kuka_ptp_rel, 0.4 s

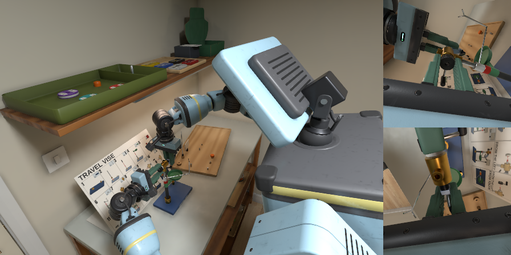R joints 120 10 -110 70 -71 84 -37, 543 -62 223, -1 -7 -100, 100 5 -1, 13. L joints 54 14 -25 78 -71 69 -149, 541 17 236, 2 -100 -1, -15 1 -99, 24. Torso joints 494. Base. Camera 86 508 782, 45 -75 -48, -87 -49 -4

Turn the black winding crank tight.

R: GRIP(0.0)
L: PTP_REL {A1 -0.12, A2 -0.37, A3 0.51, A4 -0.17, A5 -0.23, A6 0.41, A7 -5.53}
L: GRIP(0.0)
